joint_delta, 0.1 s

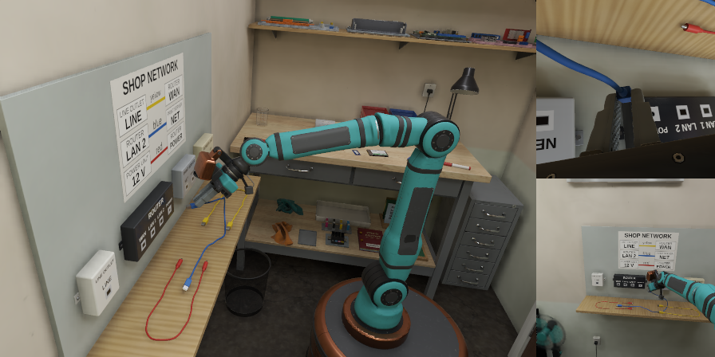R joints -13 -7 110 22 31 -34, 711 197 133, 66 35 -66, -52 85 -6, 13. Camera 412 1151 713, 9 -89 -44, -99 -13 7

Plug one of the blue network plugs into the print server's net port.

R495486502257493842487
